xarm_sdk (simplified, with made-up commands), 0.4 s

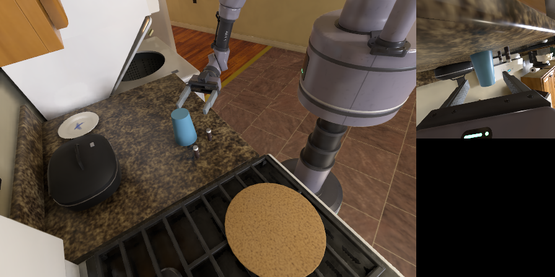R 480 328 78, -4 99 -12, -100 -4 0, 91. Camera 147 815 529, 35 -59 -72, -90 -41 -10
arm.set_servo_cartesian([480.0, 328.1, 78.0, -179.9, 82.9, -87.9])
arm.set_gripper_position(703)

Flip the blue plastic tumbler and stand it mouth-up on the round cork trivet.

arm.set_servo_cartesian([478.1, 378.5, 61.5, -178.1, 88.1, -85.9])
